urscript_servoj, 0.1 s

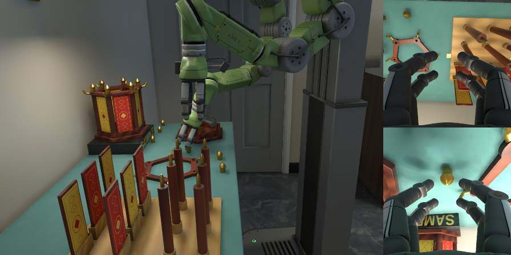R joints -37 -24 48 65 133 91 118, 448 -22 37, 38 -12 -92, 27 96 -2, 38, tips 18 -28 147, 18 26 147, -18 24 147, -18 -24 147. L joints 21 -35 84 71 108 163 -11, 409 314 249, 5 -1 -100, 13 99 -1, 30, tips 18 24 146, 18 -23 147, -18 -23 147, -18 23 147. Torso joints 818. Base. Camera 422 1071 455, 0 -95 -31, -100 2 -6
servoj([-0.6521, -0.4138, 0.8428, 1.1370, 2.3208, 1.5913, 2.0596]) # right
rq_move(177) # right
set_thumb([0.018, -0.028, 0.147]) # right
set_index([0.018, 0.026, 0.147]) # right
set_middle([-0.018, 0.024, 0.147]) # right
set_ring([-0.018, -0.024, 0.147]) # right
servoj([0.3642, -0.6100, 1.4695, 1.2467, 1.8906, 2.8525, -0.1954]) # left
rq_move(194) # left
set_thumb([0.018, 0.024, 0.146]) # left
set_index([0.018, -0.023, 0.147]) # left
set_middle([-0.018, -0.023, 0.147]) # left
set_ring([-0.018, 0.023, 0.147]) # left
set_torso([0.818])
set_base([0.000, 0.000, 0.0000])

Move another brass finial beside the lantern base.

servoj([-0.6213, -0.4421, 0.9181, 1.1737, 2.3078, 1.6953, 1.9556]) # right
rq_move(178) # right
set_thumb([0.018, -0.027, 0.147]) # right
set_index([0.018, 0.025, 0.147]) # right
set_middle([-0.018, 0.022, 0.147]) # right
set_ring([-0.018, -0.023, 0.147]) # right
rq_move(193) # left
set_middle([-0.018, -0.024, 0.147]) # left
set_ring([-0.018, 0.024, 0.147]) # left
